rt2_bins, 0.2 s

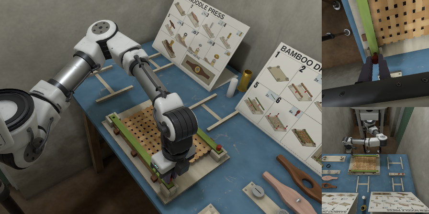R 540 -222 85, 0 0 -100, 100 0 0, 14. Base. Camera 256 -480 739, 46 53 -71, 79 -61 7

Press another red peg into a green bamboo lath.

0 128 128 124 128 128 128 254 128 128 128
